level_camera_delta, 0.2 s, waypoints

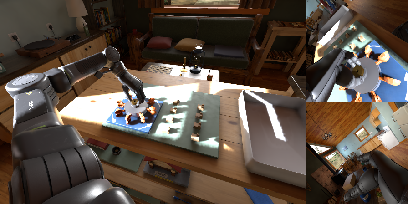R 492 -71 -125, 73 9 68, 68 -23 -70, 96, tips 15 -12 123, 21 106 124, 4 106 125, -13 107 122, -28 104 102. L -109 443 543, 0 100 0, -91 0 42, 30, tips 16 -28 125, 24 -73 125, 6 -73 126, -10 -40 66, -21 -39 60. Base. Head 49 38. Camera 531, -3 64 77, 100 4 0

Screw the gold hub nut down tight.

R500500500500500500500 L500500500500522500481t501480493i498511498m500512496r500500497l501500497 B500500500 E500500
